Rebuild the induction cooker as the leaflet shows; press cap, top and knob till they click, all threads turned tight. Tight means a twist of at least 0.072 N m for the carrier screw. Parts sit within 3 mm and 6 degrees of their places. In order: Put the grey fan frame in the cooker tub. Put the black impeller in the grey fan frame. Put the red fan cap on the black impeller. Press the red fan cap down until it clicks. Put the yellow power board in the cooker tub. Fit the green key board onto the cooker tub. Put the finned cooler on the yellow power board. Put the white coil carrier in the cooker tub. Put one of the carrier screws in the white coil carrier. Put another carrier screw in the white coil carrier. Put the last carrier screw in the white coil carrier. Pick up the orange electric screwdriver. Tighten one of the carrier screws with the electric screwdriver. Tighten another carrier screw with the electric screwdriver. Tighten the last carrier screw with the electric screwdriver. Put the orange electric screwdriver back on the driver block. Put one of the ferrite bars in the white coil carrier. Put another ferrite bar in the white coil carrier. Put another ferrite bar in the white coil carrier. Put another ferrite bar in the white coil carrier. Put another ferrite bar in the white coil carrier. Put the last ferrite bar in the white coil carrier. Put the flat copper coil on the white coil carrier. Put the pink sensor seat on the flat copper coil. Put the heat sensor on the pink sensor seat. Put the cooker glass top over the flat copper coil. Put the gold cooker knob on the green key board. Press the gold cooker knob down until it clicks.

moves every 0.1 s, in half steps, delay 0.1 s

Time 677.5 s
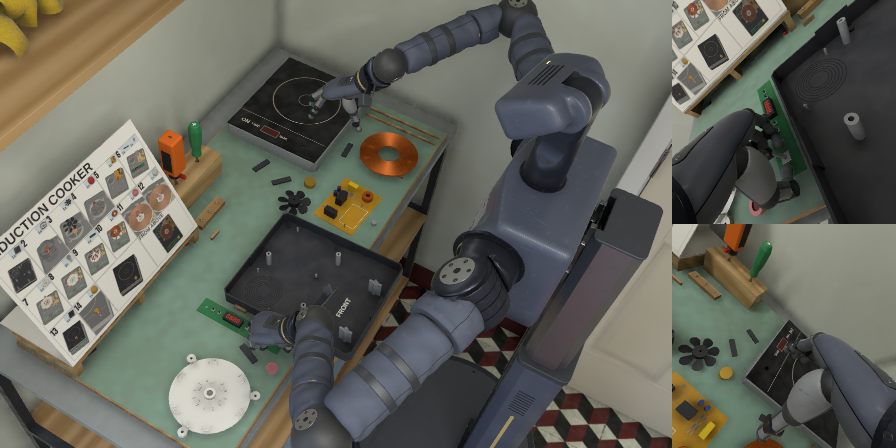C552 R527806569500600500407500536096t515488623i521606624m504606625r487607622l472604602e623743593 L496853444500600500587500451013t518473606i517434607m507456574r490460566l478460559e518768359

hold
hold
Lt500496500i501503501
Li501504501
Lt500496500i501504501
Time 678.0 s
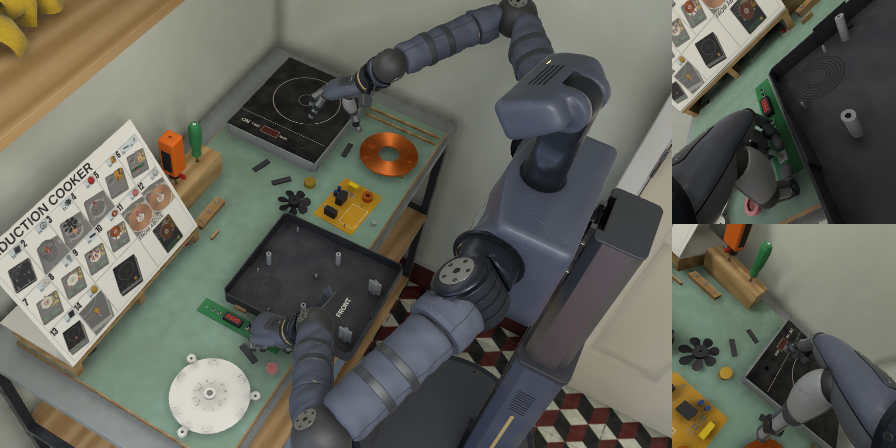C552 R527806569500600500407500536096t515488623i521606624m504606625r487607622l472604602e623743593 L496854444500600500587500452010t518471606i518436607m507456574r490460566l478460559e518769359

Lt500497500i500505500
L500502500i500505500
Lt500498500i500505500
Lt500502500i499500500
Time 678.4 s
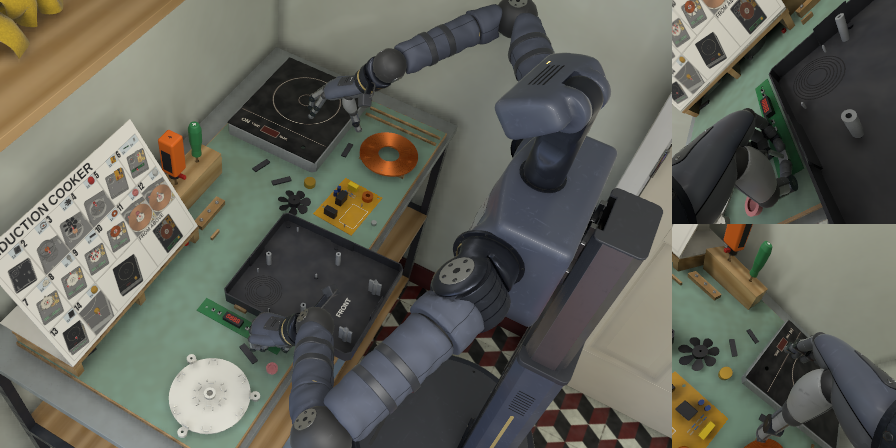C552 R527806569500600500407500536096t515488623i521606624m504606625r487607622l472604602e623743593 L496854444500600500587500452004t518468607i518441608m507456574r490460566l478460559e518769359

Lt501496497i501504497m500500499r500500499l501500499
Lt501489494i502509494m500500497r500500497l501500497
Lt501486493i502513493
Lm500500497r500500497l501500497
Lt501486493i500514492m500500497r500500497
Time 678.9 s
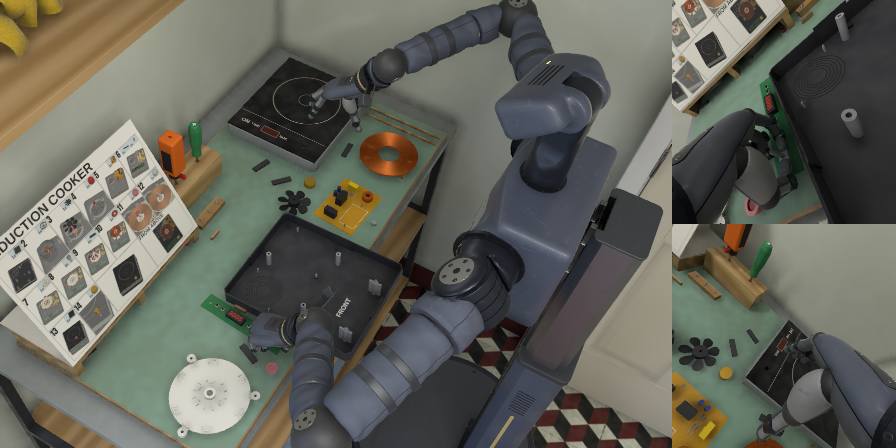C552 R527806569500600500407500536096t515488623i521606624m504606625r487607622l472604602e623743593 L496854444500600500588500452002t518467606i525443607m507456571r490460563l479460557e518769359

Lt502485492i494513492m500500497l500500498
Lt504487494i496513493m500500497r500500497l500500498
Lt505485492i502515491m500500497l500500498
L496504502m500500497r500499497l500499498
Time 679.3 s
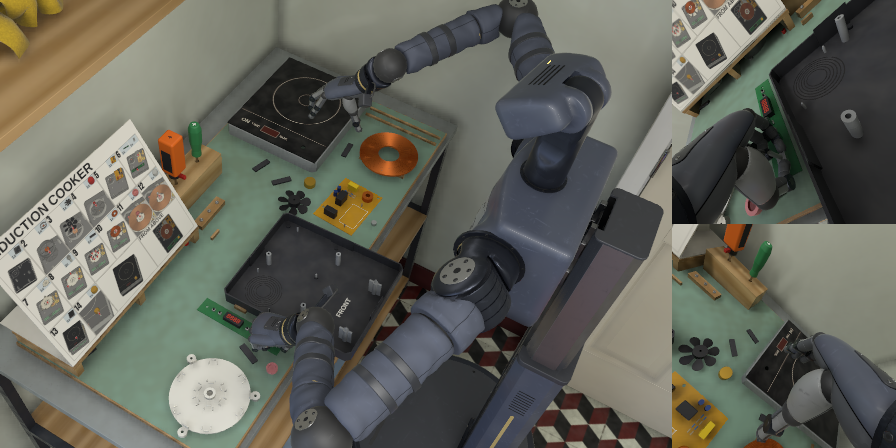C552 R527806569500600500407500536096t515488623i521606624m504606625r487607622l472604602e623743593 L496854444500600500587500451002t516466606i519442608m507456568r490460560l479460554e518769359

L481504510500498502500m500500497l500499498
L461504520500496502500m500500497r500499498
L447504524498494500500
L442506528498492500500m500499498r500499499l500499499
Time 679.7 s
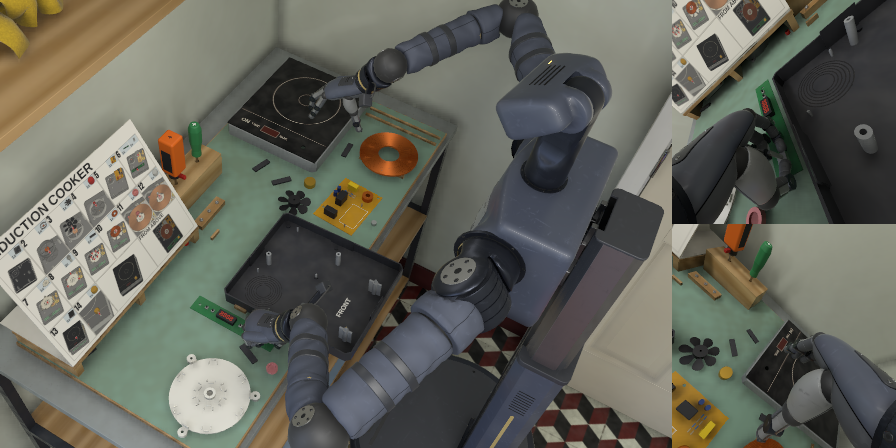C552 R527806569500600500407500536096t515488623i521606624m504606625r487607622l472604602e623743593 L491854446500600500588501453003t517466606i520442608m507456565r490459557l478459552e517770361

L443506524500486500500e476508535
L448506518500478500500
L450506510498470500500r499499499
L455506507498464500500
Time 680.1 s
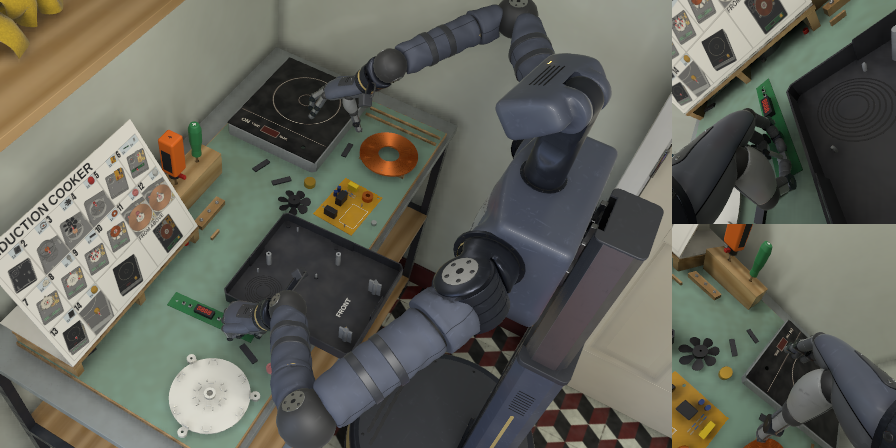C552 R527806569500600500407500536096t515488623i521606624m504606625r487607622l472604602e623743593 L480854451500600501593500464003t517466606i520442608m506455564r490458557l478458551e512772367

L457506505498462500500
L457506503498466502500
L451506492
L442506481498502500500
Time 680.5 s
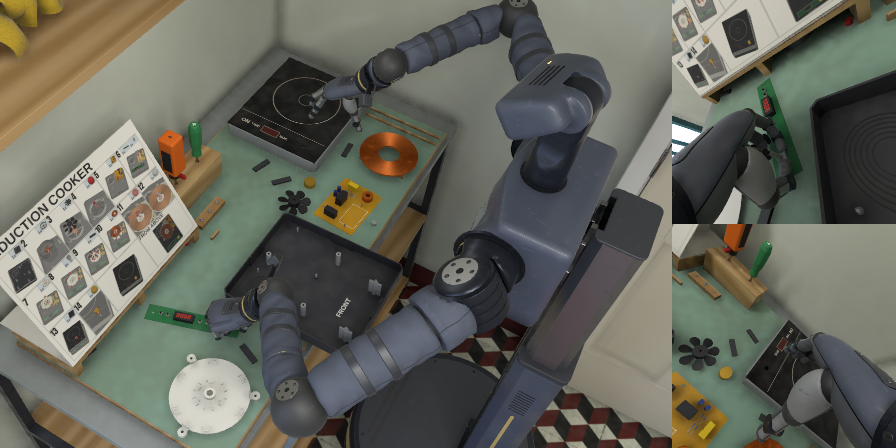C552 R527806569500600500407500536096t515488623i521606624m504606625r487607622l472604602e623743593 L472854452500600500599500485003t517466606i520442608m506455564r489458556l478458551e509775374

L437506472498516500500
L437506471500522500500
L437506472500526500500
L439506475498528500500
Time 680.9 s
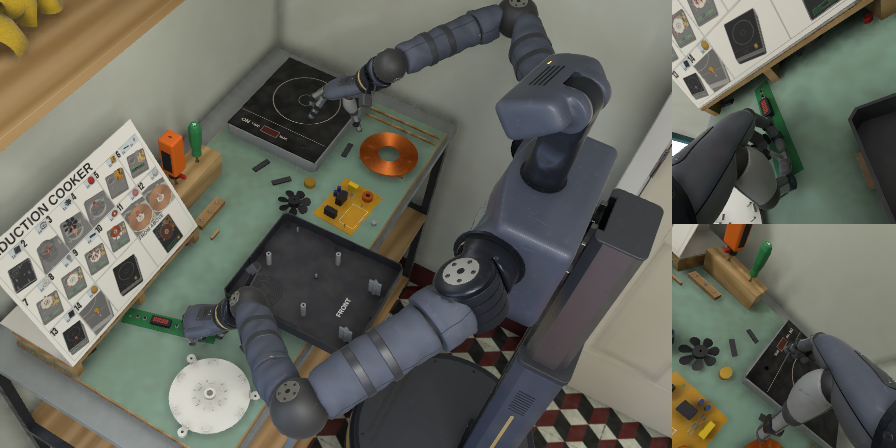C552 R527806569500600500407500536096t515488623i521606624m504606625r487607622l472604602e623743593 L458854447500600500597500475003t518467606i520442608m506455563r489458556l478458551e509773372

L446506482498524500500e492480503
L457506485500518500500e491486507
L475506491500512500500
hold
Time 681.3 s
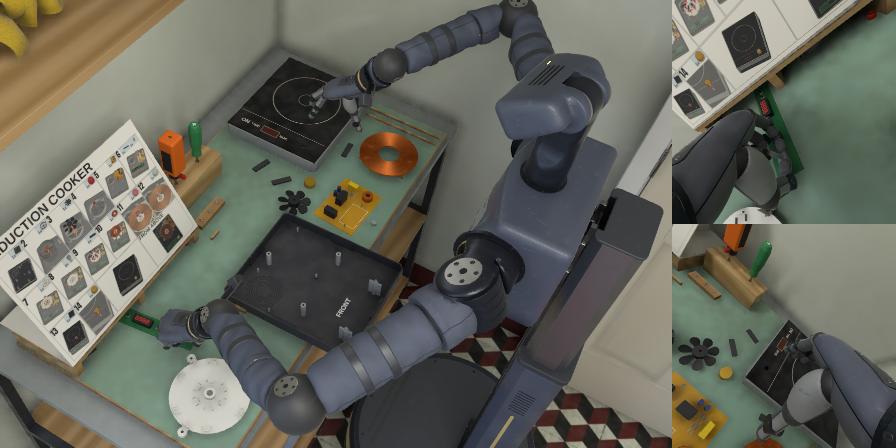C552 R527806569500600500407500536096t515488623i521606624m504606625r487607622l472604602e623743593 L448854444500600500592500460003t518467606i520442608m506455563r489458556l478458551e508769372

hold
hold
L498500500500500500500
hold
hold
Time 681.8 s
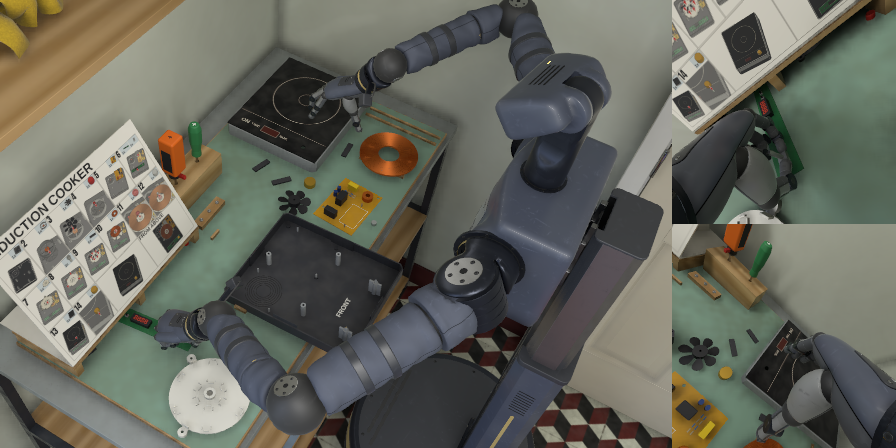C552 R527806569500600500407500536096t515488623i521606624m504606625r487607622l472604602e623743593 L448854444500600500591501459003t518467606i520442608m506455563r489458556l478458551e508769372

L500502500
hold
Lt503489495i501511494r500499500
Lt501497499i500503499r500499500
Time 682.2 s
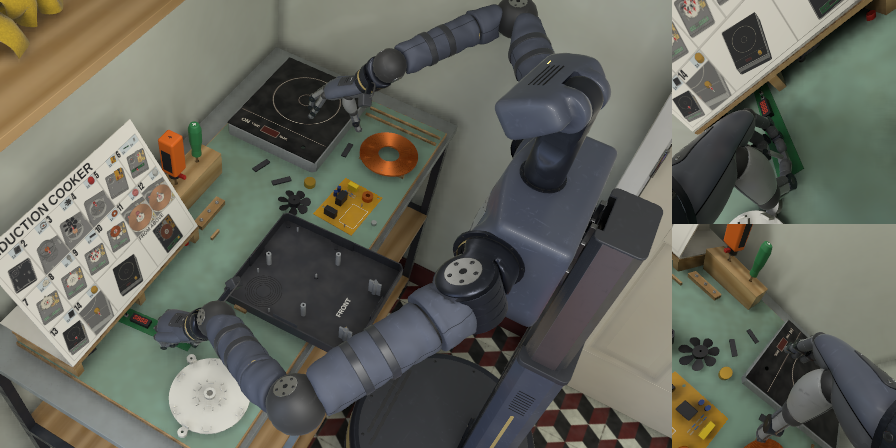C552 R527806569500600500407500536096t515488623i521606624m504606625r487607622l472604602e623743593 L448854444500600501591501459003t518467606i520442608m506455563r489458556l478458551e508769372

Lt500501500i500499500r500501500
Lt500503500i500498500r500501500
Lt500504500i500496500
Lt500505500i500494500m500500501
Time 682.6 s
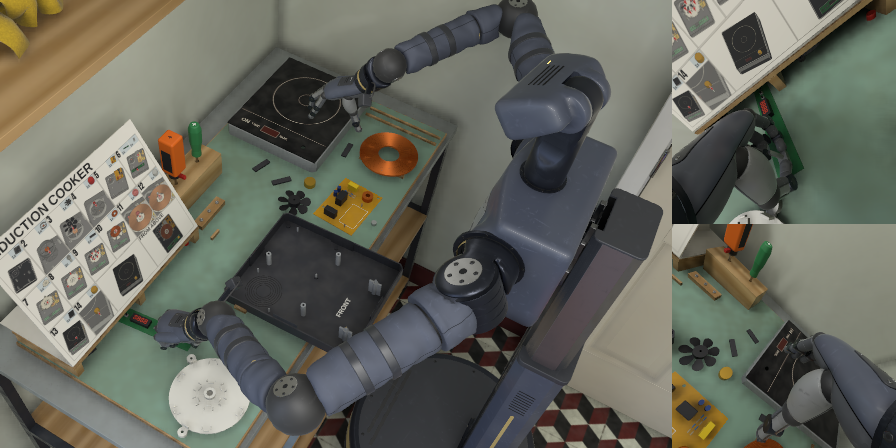C552 R527806569500600500407500536096t515488623i521606624m504606625r487607622l472604602e623743593 L448854444500600501591501459004t518467607i520441608m506455563r490458556l478458551e508769372

Lt500506500i499492500m500499504r500502503l500501501
Lt499505501i498492501m500502508r500501506l501502505
L500498500t499503500i498494500m500504509r500501505l500501504
L500488498498496500500t499502500i498497500m500502508l500501502
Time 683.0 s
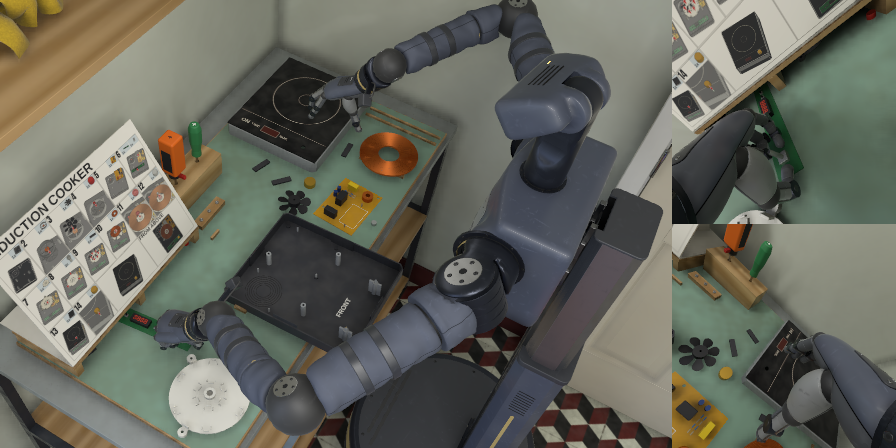C552 R527806569500600500407500536096t515488623i521606624m504606625r487607622l472604602e623743593 L448854444500600501591501459015t518474606i519433607m506455567r490460559l478460553e508769372

L500480498498490500500t500498499i499502499r500500505l501501505
L500482498500474500500t500494498i500507498m500499499r500500503l501501503
L502492498502460500500t500497500i500502500m500499500r500500503l501500503
L502500500502448500500t500496499i500503499m500499499r500499500
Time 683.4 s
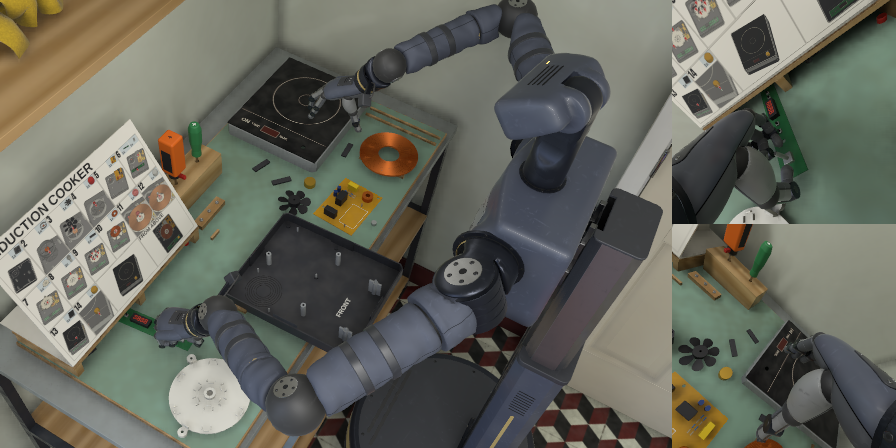C552 R527806569500600500407500536096t515488623i521606624m504606625r487607622l472604602e623743593 L448851444500600500595500467013t517473606i517434607m506457574r490460565l479461558e508769372

L502500502502442500500t500502501i500499501m500500501r500500501l500500501
L502498500502442500500t500499500i500503500m500500499r500500499l500500499
L502498500502442500500t500502501i500498501m500500501r500500501l500500501e488514535
L500500498500440500500
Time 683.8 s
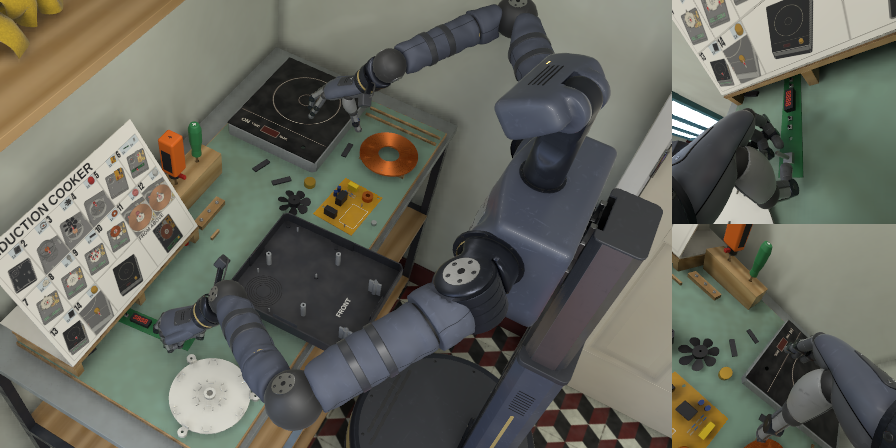C552 R527806569500600500407500536096t515488623i521606624m504606625r487607622l472604602e623743593 L448851444499600502600500507011t517472606i518435607m507457574r490460565l479461559e507773376

L500500500500440500500m500500501r500500501
L502500500500442500500
L502500502502442500500
L502500502502440500500e488514549
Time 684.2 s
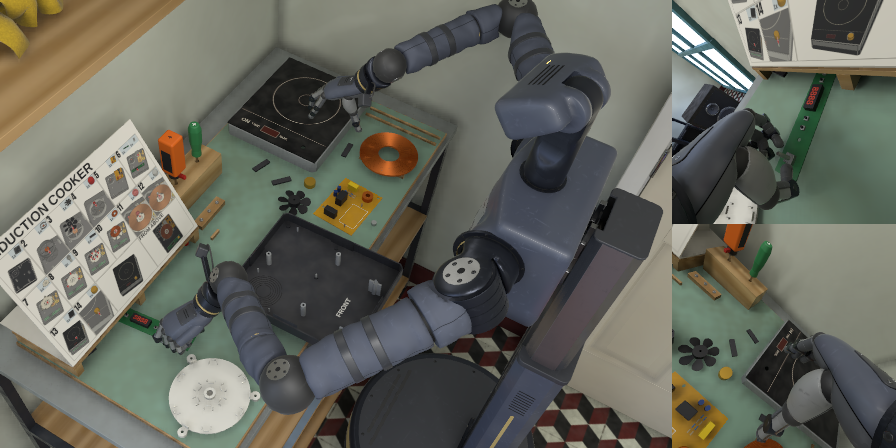C552 R527806569500600500407500536096t515488623i521606624m504606625r487607622l472604602e623743593 L448850443498600503587500549013t517473606i518433607m507457575r490460566l478461560e505777385

L502500500500442502500
L502498502500444502500
L504500502500446500500
L502500500500458500500
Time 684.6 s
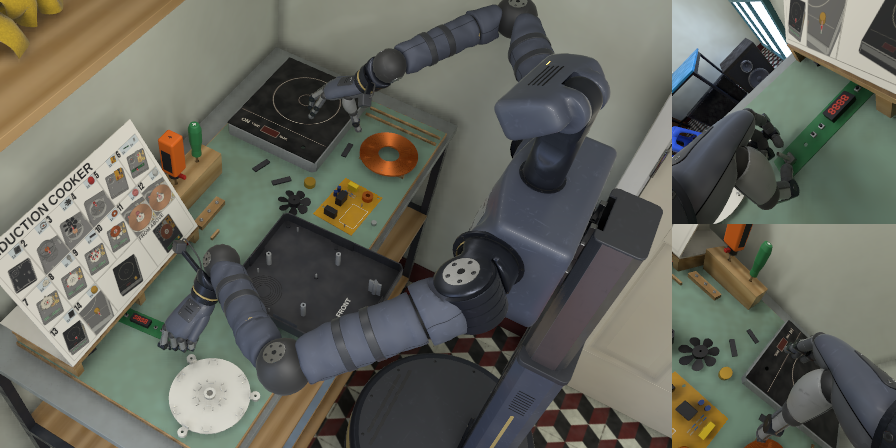C552 R527806569500600500407500536096t515488623i521606624m504606625r487607622l472604602e623743593 L449850444496600503559500581013t517473606i518433607m507457575r490460566l478461560e503780395

L500500500500472500500
L500500500500486500500
hold
L500500500
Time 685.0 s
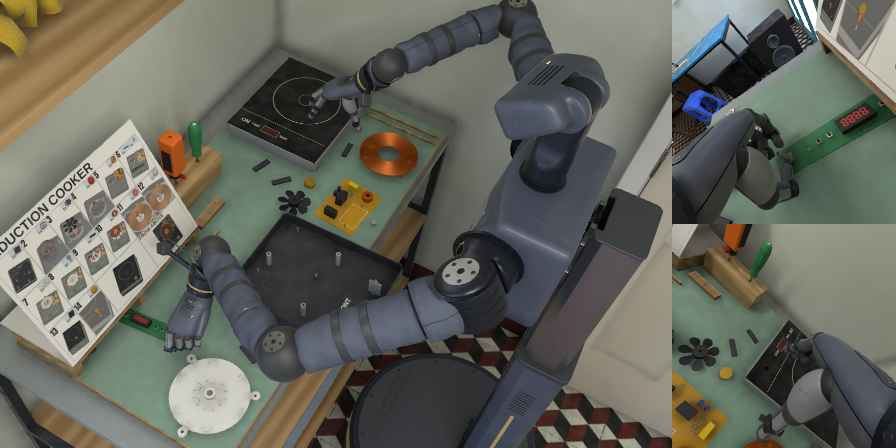C552 R527806569500600500407500536096t515488623i521606624m504606625r487607622l472604602e623743593 L449850444495600502538500592013t517473606i518433607m507457575r490460566l478461560e503782401

hold
L500502500
L500508500
L498514500
L498516500
L498514498
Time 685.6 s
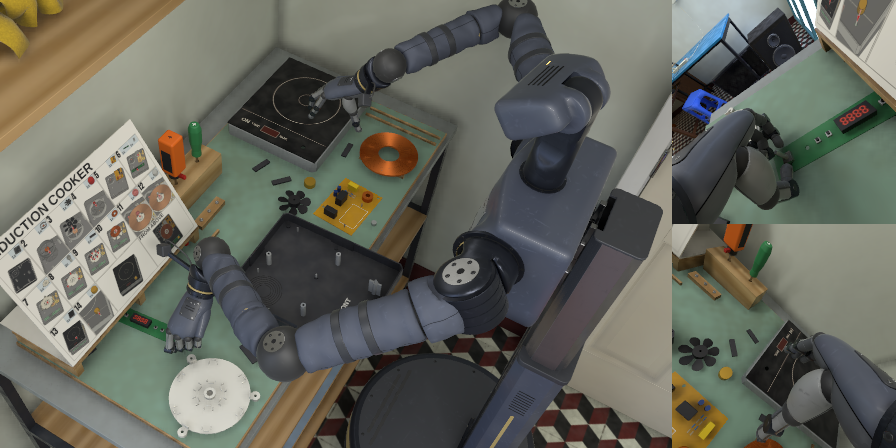C552 R527806569500600500407500536096t515488623i521606624m504606625r487607622l472604602e623743593 L449852444495600502539500592013t517473606i518433607m507457575r490460566l478461560e503783401

L500510498
hold
hold
Lt500495500i500504500
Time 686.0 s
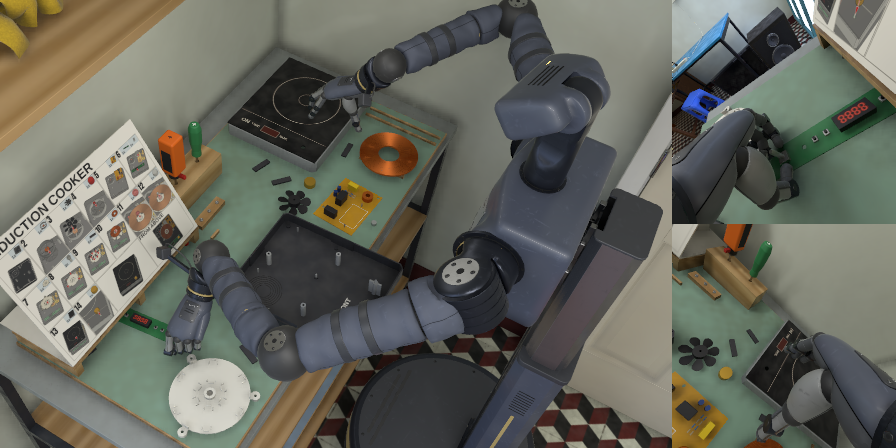C552 R527806569500600500407500536096t515488623i521606624m504606625r487607622l472604602e623743593 L449854444495600502539500592013t517473606i518433607m507457575r490460566l478461560e503784402

hold
Li500504500
Li500504500
Li500504501
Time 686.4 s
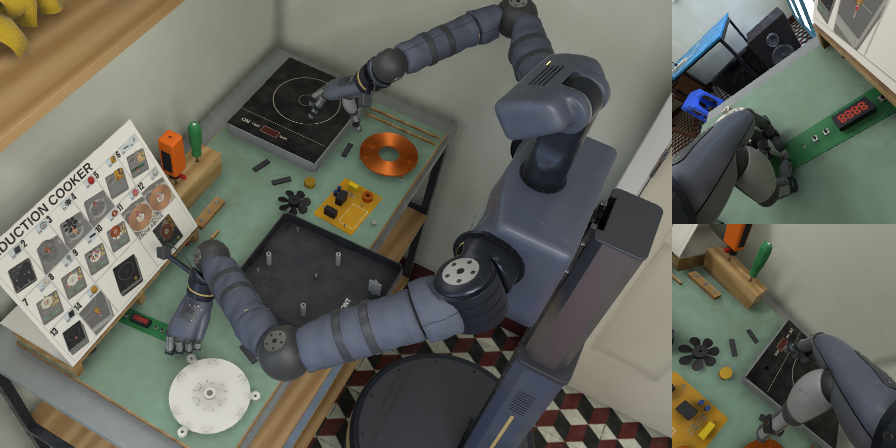C552 R527806569500600500407500536096t515488623i521606624m504606625r487607622l472604602e623743593 L449854444495600502539500592006t517468606i518437607m507457575r490460566l478461560e503784402

Lt500503500i500504501
Li500504500
Lt500503500i500505500
Li500505500
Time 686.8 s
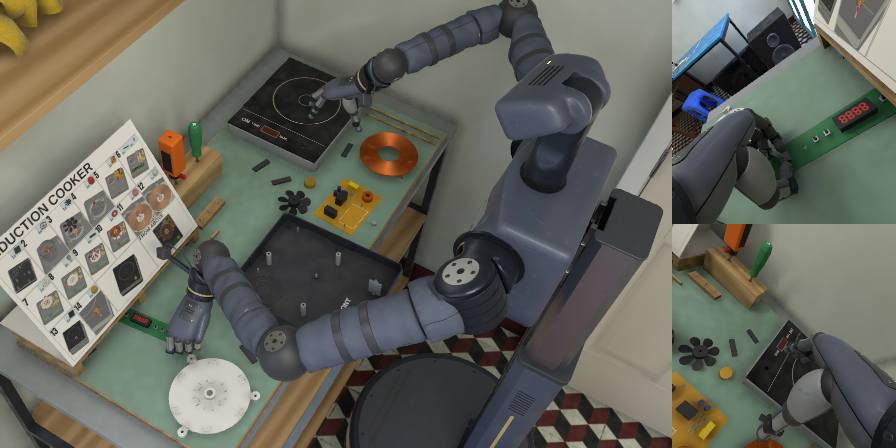C552 R527806569500600500407500536096t515488623i521606624m504606625r487607622l472604602e623743593 L449854443495600502539500592006t517471606i518442607m507457575r490460566l478461560e503784402

Lt500499500i500499500
Lt501492497i501504497m500500498r500500498l500500498
Lt502487495i502509494m500500497r500500497l501500497
Lt502485493i503513492m500500497r500500497
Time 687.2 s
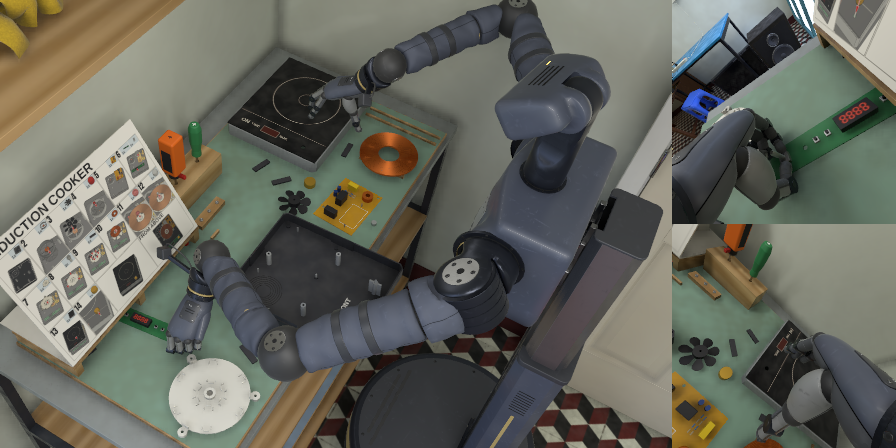C552 R527806569500600500407500536096t515488623i521606624m504606625r487607622l472604602e623743593 L449854444495600502539500592004t517469606i519443607m507456573r490460565l478461559e503784402

Lm500500497r500500497l501499497
Lt501486493i503516491m500500497r500500497
Lt501486492m500500497r500500497l500500498
Lm500500497r500500497l500500498
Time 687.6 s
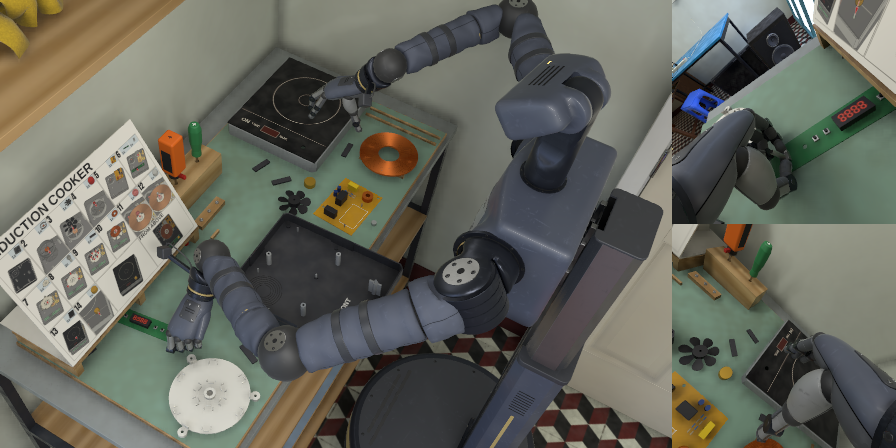C552 R527806569500600500407500536096t515488623i521606624m504606625r487607622l472604602e623743593 L449854444495600502539500592003t518467607i519443608m507456569r490460561l479460555e503784402

L496502500502500502500
L487498505505500509500m500500497r500499497l500499498
L479490510510502517500e497492492
L470482517515502524500m500500497r500499498l500499498
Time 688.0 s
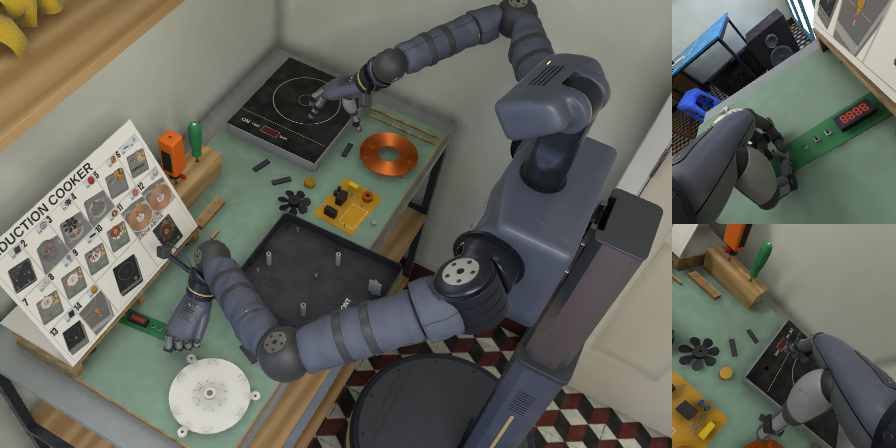C552 R527806569500600500407500536096t515488623i521606624m504606625r487607622l472604602e623743593 L448853444493600503539500592003t518467607i519443608m507456567r490460559l479460553e503784401

L463478520519502530500
L461480522518502532500
L459484519519502530500i503516489m500499499r500499499l500499499
L456492519517500526500
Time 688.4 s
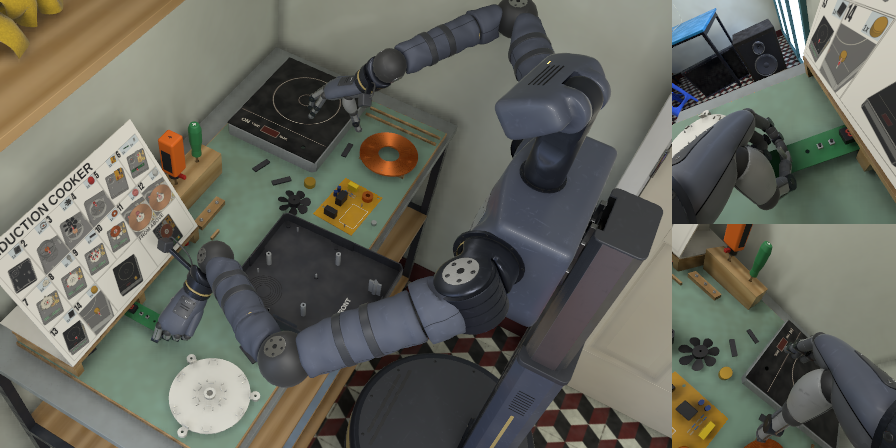C552 R527806569500600500407500536096t515488623i521606624m504606625r487607622l472604602e623743593 L438849449470594517541497591002t517467607i519443609m507456564r490459557l478459551e503783398

L456502519516498522500
L459510519513498514500
L464514516509496505500
L470518515506496499500
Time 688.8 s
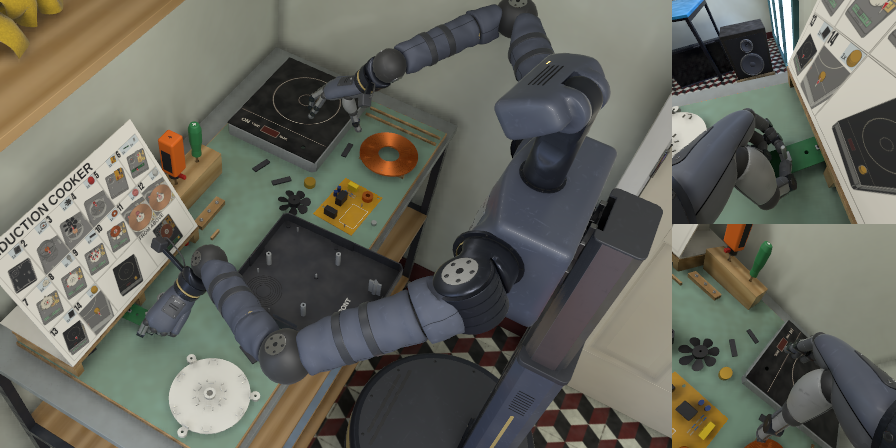C552 R527806569500600500407500536096t515488623i521606624m504606625r487607622l472604602e623743593 L430849453459588525540493591003t517467607i518443609m507455563r490458556l478458551e504784401

L477516511503496494500
L485510506
hold
hold
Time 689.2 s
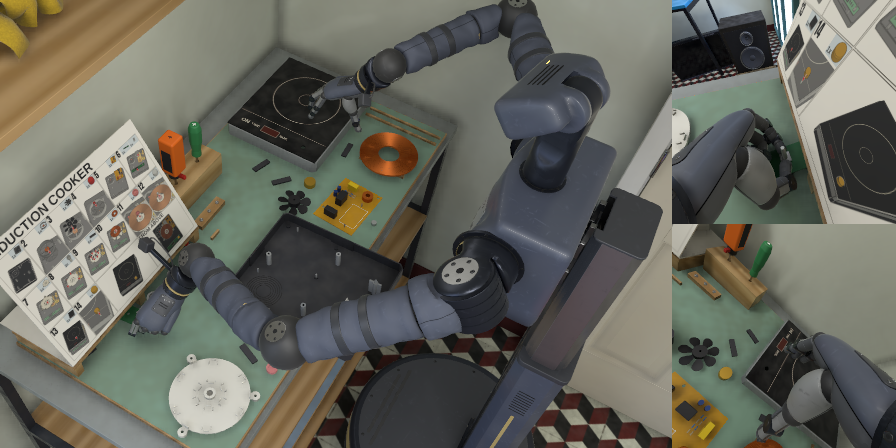C552 R527806569500600500407500536096t515488623i521606624m504606625r487607622l472604602e623743593 L424853455460588526538490592003t517467607i518443609m507455563r490458556l478458551e503785408

hold
L500500498502492500500e497494506
L501500494504482498500
L499500492506474497500
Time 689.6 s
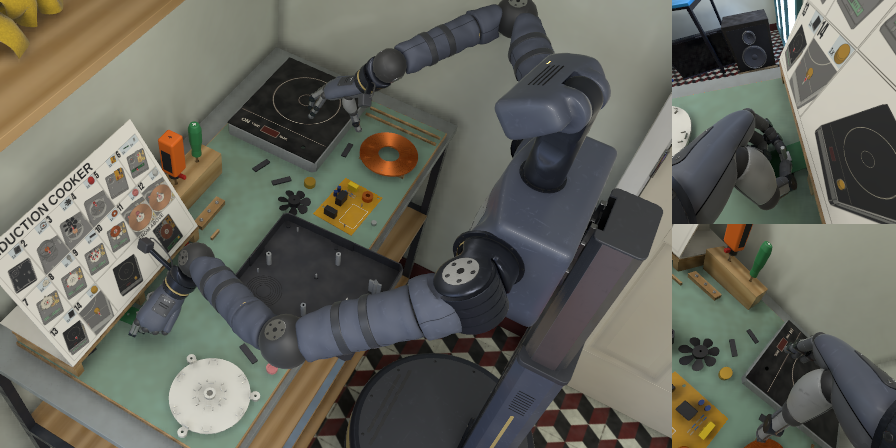C552 R527806569500600500407500536096t515488623i521606624m504606625r487607622l472604602e623743593 L424853455459588525534489593003t517467607i518443609m507455563r490458556l478458551e503785408

L499498488507470495500
L503498490507470495500
L509500495504474496500
L520500502502480498500
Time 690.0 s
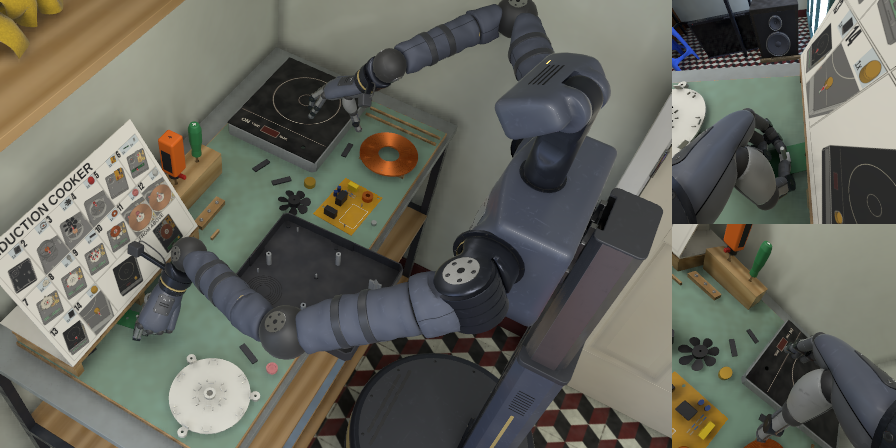C552 R527806569500600500407500536096t515488623i521606624m504606625r487607622l472604602e623743593 L424852453458588522516484597003t516467607i518443609m507455563r490458556l478458551e503785413

L529500509500484496500
L533500510500486496500
L535500510500486496500
L533502510500486498500
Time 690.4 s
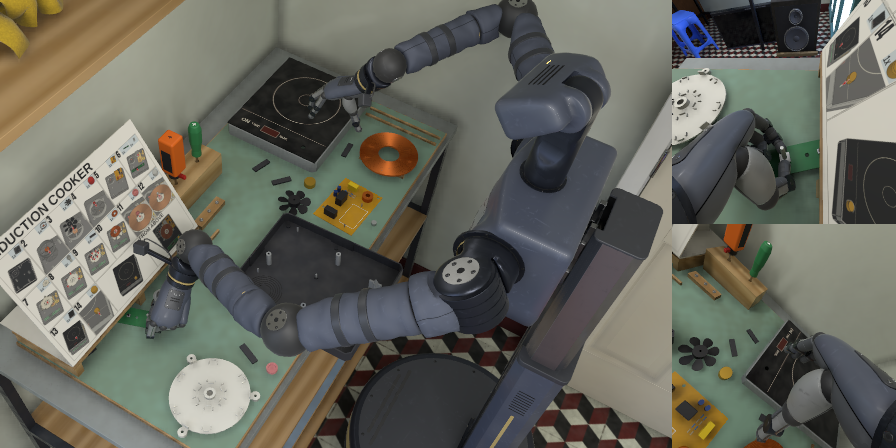C552 R527806569500600500407500536096t515488623i521606624m504606625r487607622l472604602e623743593 L431852454457589517502483598003t516467607i518443609m507455563r490458556l478458551e504786415

L533500512500484498500
L535500510500482496500
L535500510500480496500
L529500509500482498500
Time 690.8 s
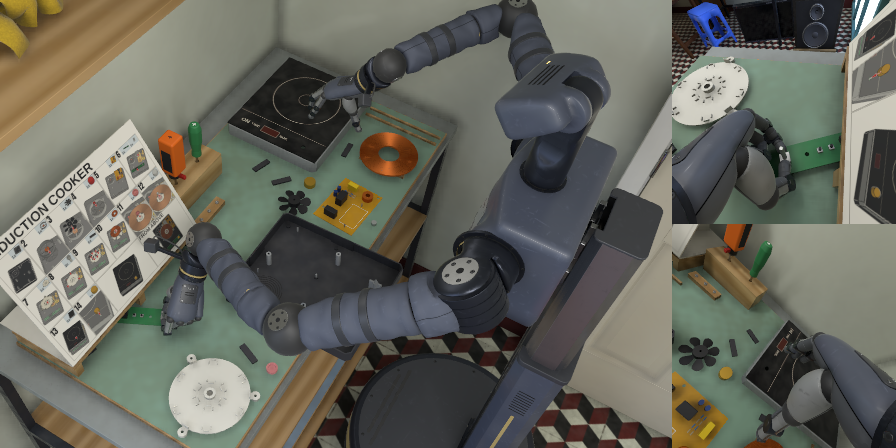C552 R527806569500600500407500536096t515488623i521606624m504606625r487607622l472604602e623743593 L438852456457589512490482598003t516467607i518443609m507455563r490458556l478458551e505788416

L523500507500486498500e499500510
L514500504500492498500
hold
hold
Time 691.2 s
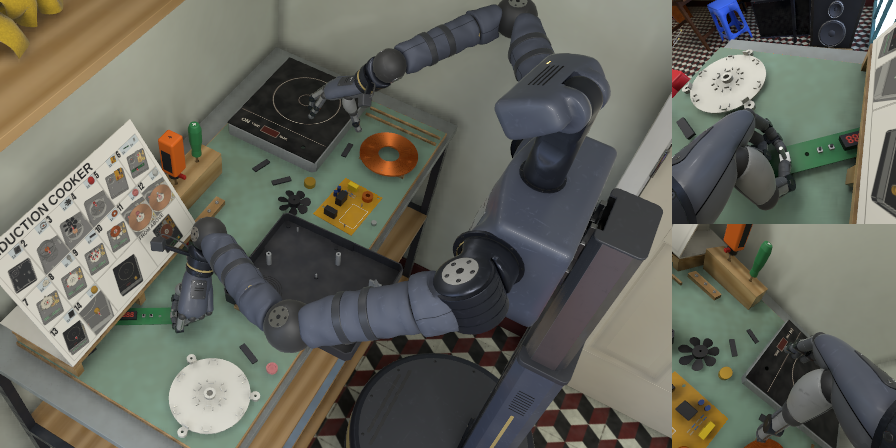C552 R527806569500600500407500536096t515488623i521606624m504606625r487607622l472604602e623743593 L442852458457590508481483597003t516467607i518443609m507455563r490458556l478458551e505788418

hold
L492498497500506502500
L485496492499514506500
L477494487499524508500
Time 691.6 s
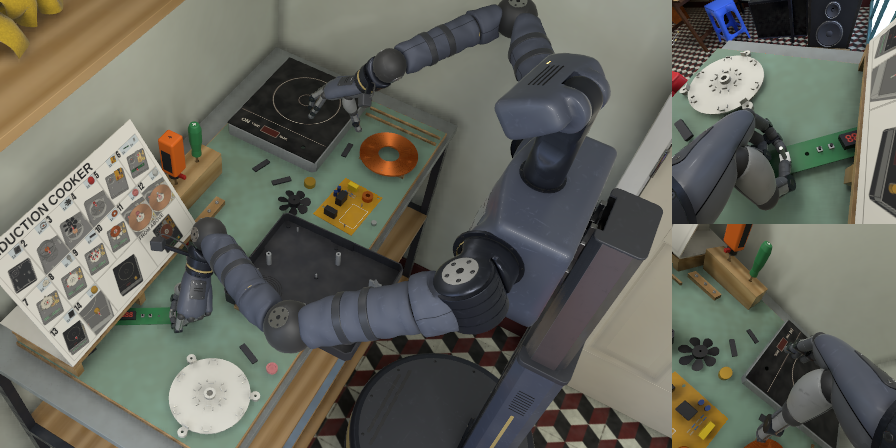C552 R527806569500600500407500536096t515488623i521606624m504606625r487607622l472604602e623743593 L442852457457590509483483597003t516467607i518443609m507455563r490458556l478458551e505788417

L473492487501530510500t503487492i504517487r499499500
L471494489501524508500
L471498493499516506500
L466502498500506502500
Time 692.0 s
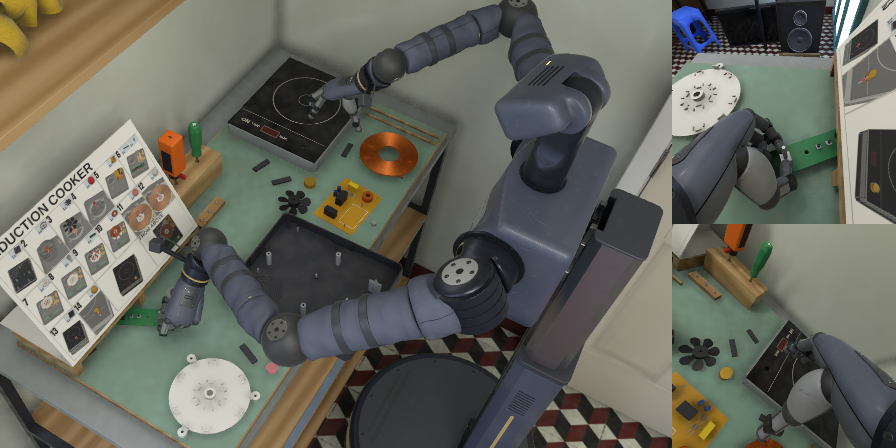C552 R527806569500600500407500536096t515488623i521606624m504606625r487607622l472604602e623743593 L436851455454587516502482598003t518467607i518443609m507455563r490457556l478458551e504787410

L462506500500498500500
L464506502500492498500
L472506501502486498500
L490502499504478496500
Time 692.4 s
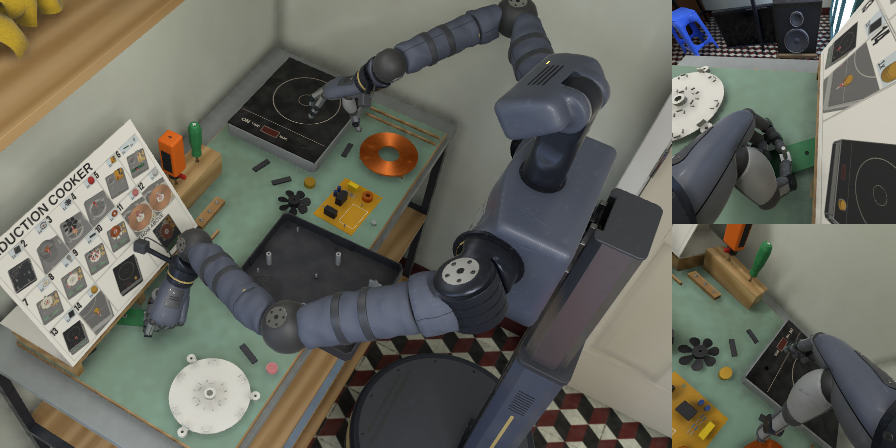C552 R527806569500600500407500536096t515488623i521606624m504606625r487607622l472604602e623743593 L428852455454587516501482598003t517467607i519443609m507455563r490457556l478458551e504786416

L504498498506470497500
L510498497506466499500
L514500498506464499500
L520502500508464497500
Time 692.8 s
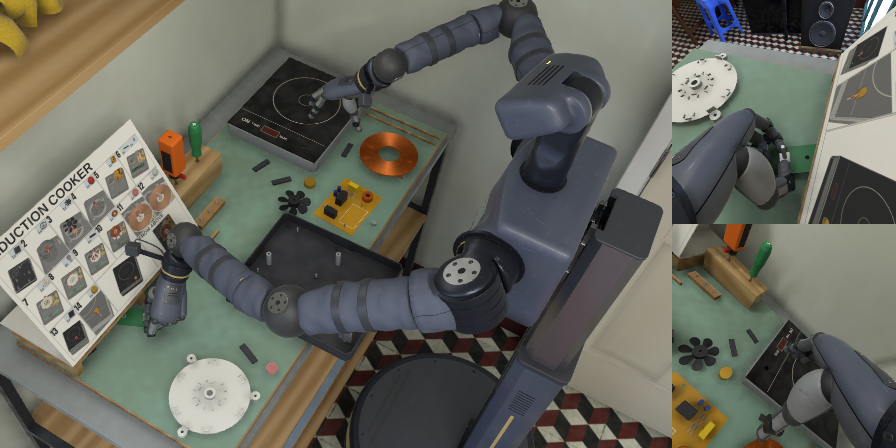C552 R527806569500600500407500536096t515488623i521606624m504606625r487607622l472604602e623743593 L428852455452587510480478596003t515467606i519442610m507455563r490457556l478458551e504785424

L522502505511466495500
L519502506508472497500t505488494
L514502502506480499500e504510515
L508502499502488498500
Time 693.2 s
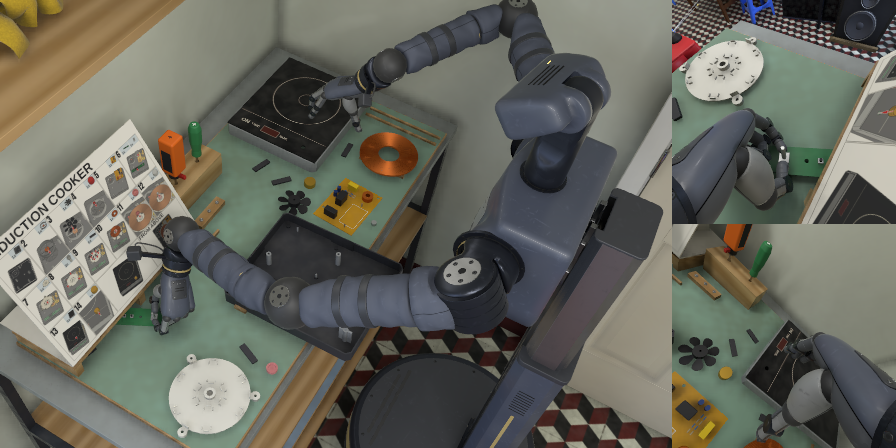C552 R527806569500600500407500536096t515488623i521606624m504606625r487607622l472604602e623743593 L432852456452587506462473588003t513467606i519442610m507455563r490457556l478458551e505785428

hold
Lt508487494
hold
L502502498
L509502495502506498500
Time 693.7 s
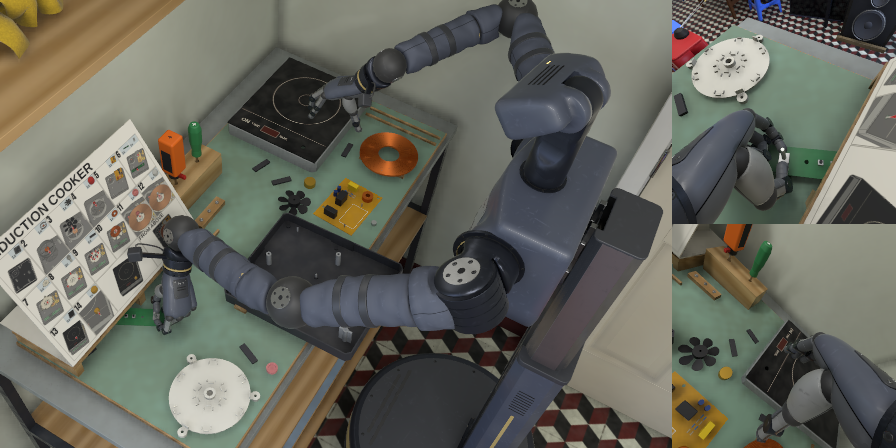C552 R527806569500600500407500536096t515488623i521606624m504606625r487607622l472604602e623743593 L433852456452588504458473586003t512467607i519442610m507455563r490457556l478458551e505786429

L515502492502514496500
L521502490502514496500
L527500491502512496500
L531500490501506494500t509487493
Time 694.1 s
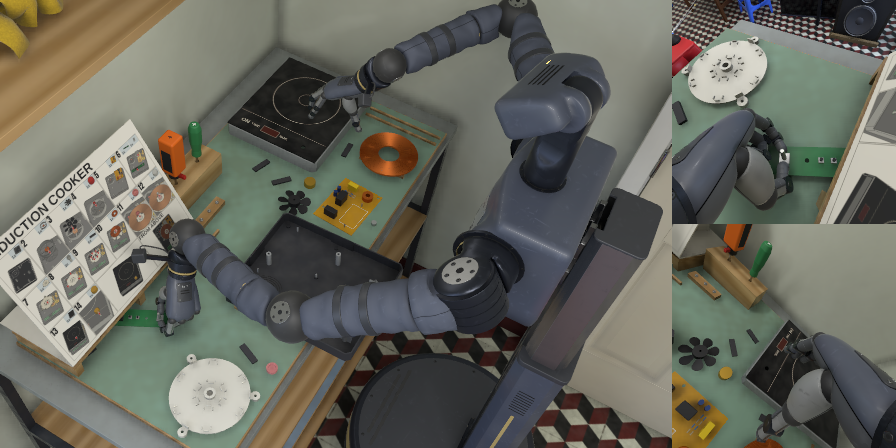C552 R527806569500600500407500536096t515488623i521606624m504606625r487607622l472604602e623743593 L436852455454588509464472589004t513467607i519442610m507455563r490457556l478458551e506789421

L533500490501500494500
L533500490503494494500e511520477
L533500490503492492500e516526484
L530502487503490492500e517526490
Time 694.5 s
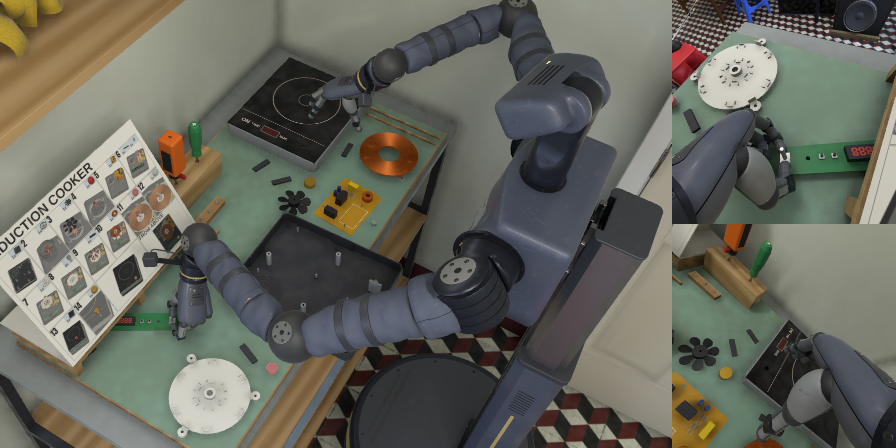C552 R527806569500600500407500536096t515488623i521606624m504606625r487607622l472604602e623743593 L443852453457590511466472590004t516468607i519443609m507455563r490457556l478458551e507792414

L525502489503490492500e517522494
L517500496e510514497
Lt499485492i503514490e504506500
hold
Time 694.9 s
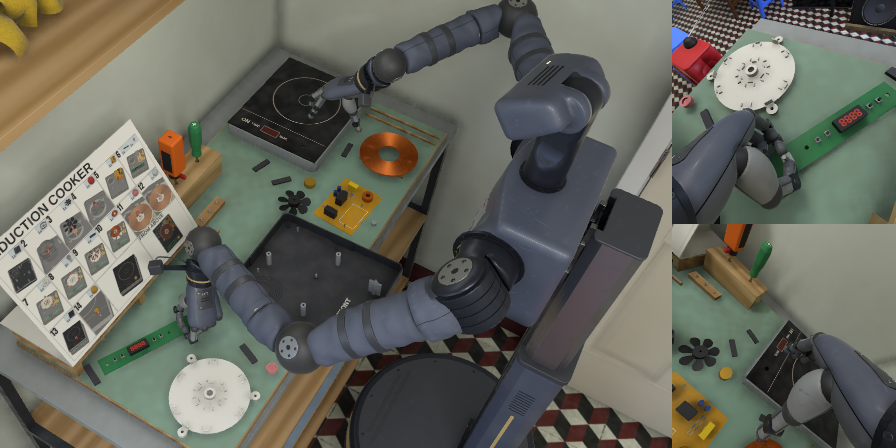C552 R527806569500600500407500536096t515488623i521606624m504606625r487607622l472604602e623743593 L448852451461591510459473587003t522469609i519446606m507455563r490457556l478458551e510797412

Lt499483489i502509495
Lt499482488i502509498
L507500495500506500500
L516502488500514500500
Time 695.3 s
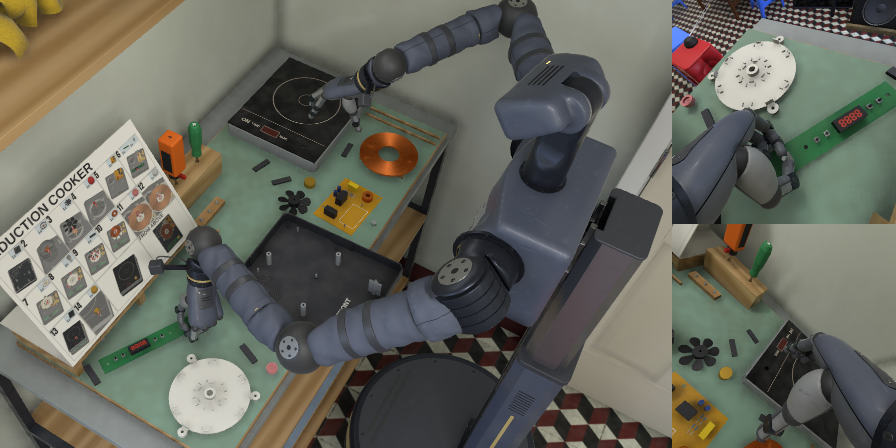C552 R527806569500600500407500536096t515488623i521606624m504606625r487607622l472604602e623743593 L448852451461591510459473587000t520467608i520450603m507455563r490457556l478458551e511797412

L522504482500520500500t500484489i501508497
L522506480500522498500t500489492i500504499m500499499r500499499
L520506482500520498500t500491493i500503500
L516506486500516500500t500493495i500502500
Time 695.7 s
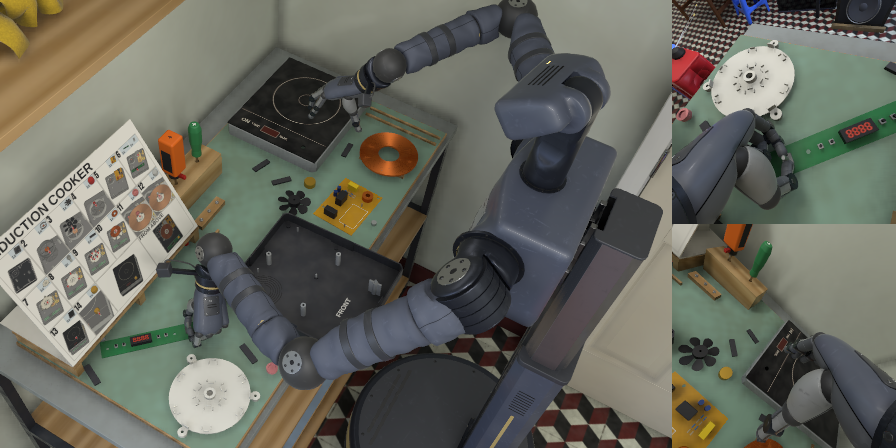C552 R527806569500600500407500536096t515488623i521606624m504606625r487607622l472604602e623743593 L452852449462591515471473592000t519468609i520450604m507455563r490457556l478458551e513799404

L509506493t500497499i500501500m500501501r500501500
Lt499501500i500500499
Lt500502500i500498500
Lt500504500i500497500
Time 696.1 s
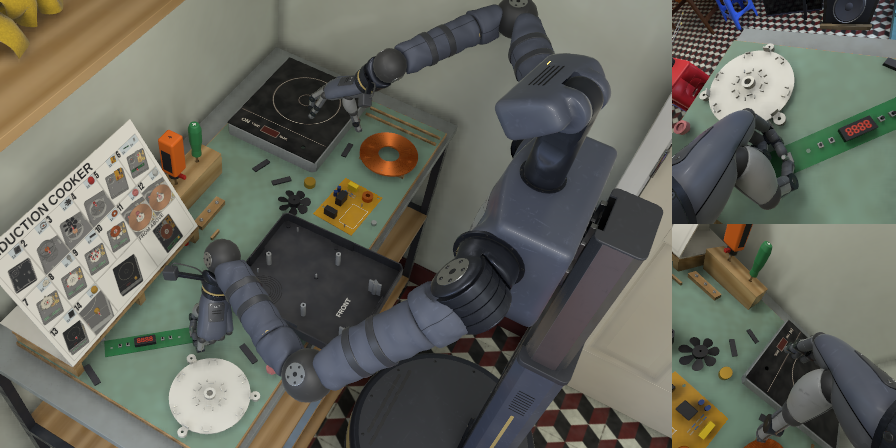C552 R527806569500600500407500536096t515488623i521606624m504606625r487607622l472604602e623743593 L455853447463591518477472593001t519468609i520450605m507455563r490457556l478458551e514800400

Lt500505500i500495501
Lt499507500i498485503m500501505r500501502l501502503
Lt498502498i497483503m500501507r500502506l500501503
Lt498499498i497487503m500501507r500502505l501502506
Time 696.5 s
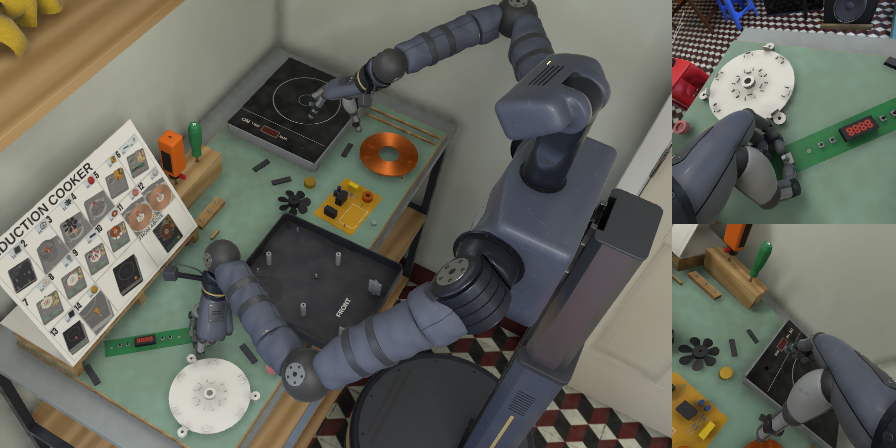C552 R527806569500600500407500536096t515488623i521606624m504606625r487607622l472604602e623743593 L455853447464591518477473593010t519474609i519443605m507456564r490458556l478459551e514800400

Li498490502m499500506l500501503
Li498493502r500501503l501502503
Li498494503r500501503l501501503
Lm500500501r500500502
